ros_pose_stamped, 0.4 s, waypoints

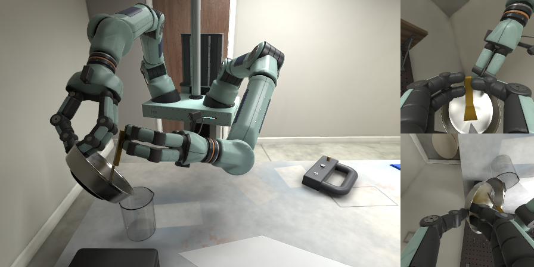R 899 52 215, 70 12 -70, -24 97 -6, 0, tips 0 -10 175, 15 10 177, -15 12 179. L 871 139 235, 58 -73 37, -70 -67 -22, 9, tips 0 18 158, 15 -13 160, -15 -14 160. Camera 1185 387 411, -87 -26 -42, -28 96 0
right_pose: {position: {x: 0.8993, y: 0.0518, z: 0.2148}, orientation: {x: -0.123, y: 0.914, z: 0.016, w: 0.386}}
right_gripper: {position: 0.0000}
right_thumb: {thumb_x: 0.0000, thumb_y: -0.0101, thumb_z: 0.1755}
right_index: {index_x: 0.0152, index_y: 0.0100, index_z: 0.1772}
right_middle: {middle_x: -0.0152, middle_y: 0.0124, middle_z: 0.1788}
left_pose: {position: {x: 0.8713, y: 0.1392, z: 0.2349}, orientation: {x: 0.473, y: -0.303, z: 0.783, w: 0.267}}
left_gripper: {position: 0.0088}
left_thumb: {thumb_x: 0.0000, thumb_y: 0.0179, thumb_z: 0.1585}
left_index: {index_x: 0.0152, index_y: -0.0132, index_z: 0.1599}
left_middle: {middle_x: -0.0152, middle_y: -0.0137, middle_z: 0.1597}

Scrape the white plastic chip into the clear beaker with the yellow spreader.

right_pose: {position: {x: 0.8990, y: 0.0517, z: 0.2164}, orientation: {x: -0.121, y: 0.914, z: 0.019, w: 0.388}}
right_gripper: {position: 0.0003}
right_thumb: {thumb_x: 0.0000, thumb_y: 0.0125, thumb_z: 0.1639}
right_index: {index_x: 0.0152, index_y: -0.0129, index_z: 0.1652}
right_middle: {middle_x: -0.0152, middle_y: -0.0175, middle_z: 0.1618}
left_pose: {position: {x: 0.8701, y: 0.1406, z: 0.2310}, orientation: {x: 0.473, y: -0.298, z: 0.786, w: 0.265}}
left_gripper: {position: 0.0000}
left_thumb: {thumb_x: 0.0000, thumb_y: 0.0001, thumb_z: 0.1456}
left_index: {index_x: 0.0152, index_y: -0.0003, index_z: 0.1523}
left_middle: {middle_x: -0.0152, middle_y: -0.0014, middle_z: 0.1534}
